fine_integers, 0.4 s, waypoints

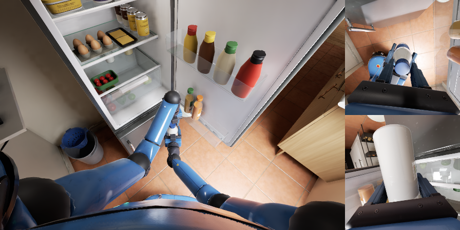R 560 40 -15, 97 11 -21, -11 99 0, 72. L 543 38 72, 0 0 -100, 36 -93 0, 45. Camera 103 5 801, 57 4 -82, 7 -100 0
56010,4023,-1535,-1007,17772,832,7206,54271,3833,7183,30884,5732,-62,4461

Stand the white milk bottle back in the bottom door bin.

55974,4062,-1438,-1040,17789,923,6213,54271,3834,7583,30882,5754,-14,6156
